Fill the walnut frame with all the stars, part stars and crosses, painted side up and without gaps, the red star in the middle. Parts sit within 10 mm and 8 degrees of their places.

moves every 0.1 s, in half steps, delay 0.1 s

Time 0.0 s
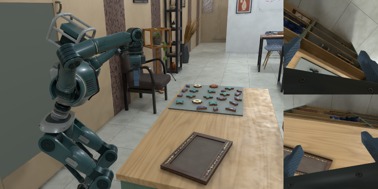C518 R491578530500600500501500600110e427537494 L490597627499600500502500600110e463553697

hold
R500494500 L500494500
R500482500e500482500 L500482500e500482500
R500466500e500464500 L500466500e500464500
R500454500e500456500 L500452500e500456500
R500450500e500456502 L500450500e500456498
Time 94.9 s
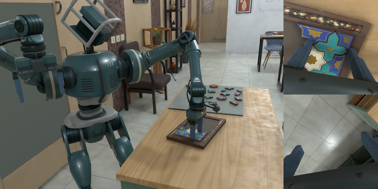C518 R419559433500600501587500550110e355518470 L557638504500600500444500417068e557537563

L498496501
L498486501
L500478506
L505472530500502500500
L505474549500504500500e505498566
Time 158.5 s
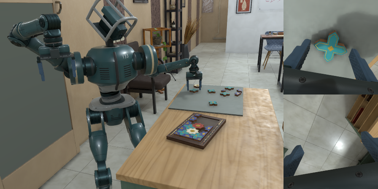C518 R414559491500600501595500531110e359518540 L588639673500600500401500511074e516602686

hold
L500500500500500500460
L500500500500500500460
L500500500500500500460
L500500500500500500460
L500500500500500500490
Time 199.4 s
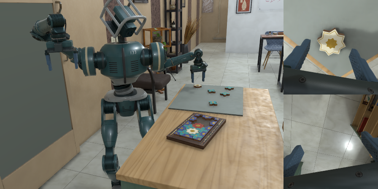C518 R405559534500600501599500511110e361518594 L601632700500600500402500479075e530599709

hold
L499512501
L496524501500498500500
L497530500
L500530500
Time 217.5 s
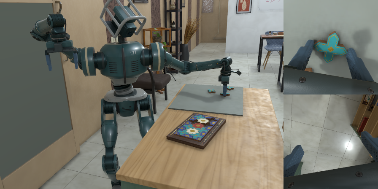C518 R405559534500600501599500511110e361518594 L635640646500600500465500406063e575600688

L499474496500500500490
L488468476
L474468450500502500500
L463472424500504500500
L456478409500506500500
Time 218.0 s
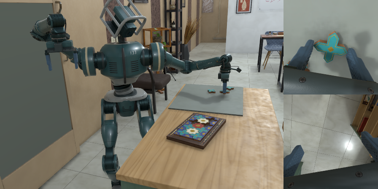C518 R405559534500600501599500511110e361518594 L632633641500600500465500406063e577599686

L454484403499508501500
L452488404499508501500
L451490403499508501500
L451490400499506501500
L452492399499506501500
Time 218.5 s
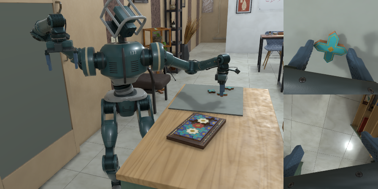C518 R405559534500600501599500511110e361518594 L620629615500600500459500409063e585598677

L451494400500508500500
L451496400499508501500
L452496399499508501500
L452498399497508500500
L451500400497506500500
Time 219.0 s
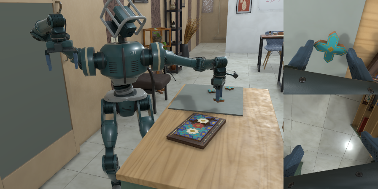C518 R405559534500600500599500511110e361518594 L606627587500600501452501412063e597588659

L451502400499506501500
L451504400499508501500
L452506401499508501500
L455508407499508501500
L462512420497508503500e479442409
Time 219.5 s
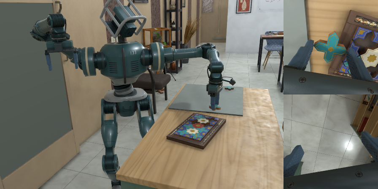C518 R405559534500600500599500511110e361518594 L593628561500600501447501415063e602560633

L467516434497506503500e477466422
L478520454497504500500e480474444
L488520470
L495512486
hold
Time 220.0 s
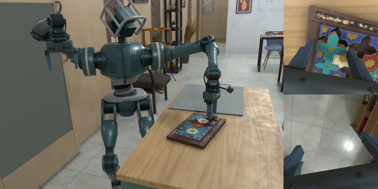C518 R405559534500600501599500511110e361518594 L586633545500600500443501418063e596549614

hold
hold
L501502499
L501506499e496492493
L499510499e493488490
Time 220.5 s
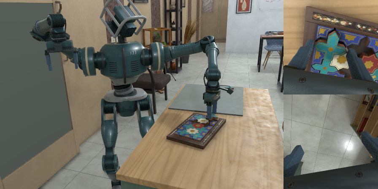C518 R405559534500600501599500511110e361518594 L586633545500600500443500418063e596549613

L499510499e495492491
L501512499e497498494
L501512499
L500512500
L500510500
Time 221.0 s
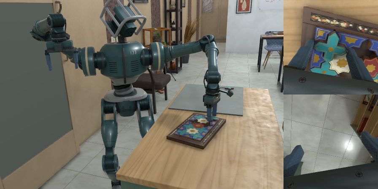C518 R405559534500600501599500511110e361518594 L586636544500600500443500418063e595548611

L500506500
L500504500500500500510
L500502500500500500505
hold
hold
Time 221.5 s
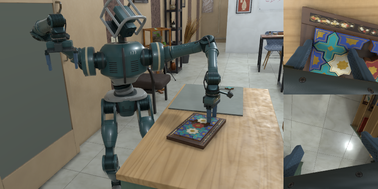C518 R405559534500600501599500511110e361518594 L586638544500600500443500418068e595548610

L500498500
L500488500
L503476506
L508470528
L516470554500500500506
L525474581500502500500
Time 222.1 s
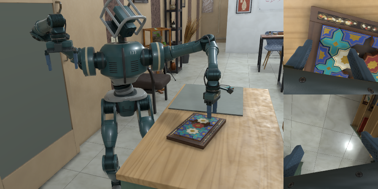C518 R405559534500600501599500511110e361518594 L587633548500600500443500418068e596548615

L531480598501504499500
L525488592501506499500
L518494582500506500500e500664598
L521496582503506500500e479648579
L529496600504504499500e465614581
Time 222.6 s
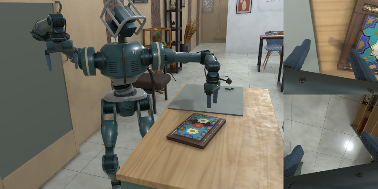C518 R405559534500600501599500511110e361518594 L593628572499600499439499421074e602575644

L531494607501504499500e460574586
L530496609501506499500e460534594
L530496609504506499500e460512594
L530496609504506499500e452518585
L530498609503506500500e443528577
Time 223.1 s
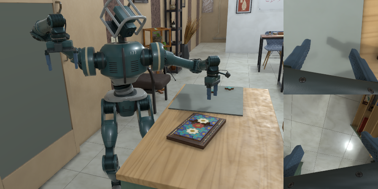C518 R405559534500600501599500511110e361518594 L601627600500600499435499424074e591594669

L529498608503506500500e442524570
L530500609503506497500e441516565
L530502609503506497500e439510561
L530502609503506500500e441502557
L530504609503506500500
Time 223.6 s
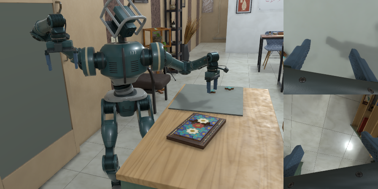C518 R405559534500600501599500511110e361518594 L608627629500600499431500428074e575601688

L528506607503508500500
L526508600501508499500
L525510592501506499500e458502526
L523514581501504499500e466508516
L517516561500504500500
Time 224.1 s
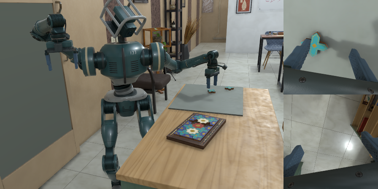C518 R405559534500600501599500511110e361518594 L615629657500600500427500432074e560600699

L512518541
L505516523
L503508509
L501502501
hold
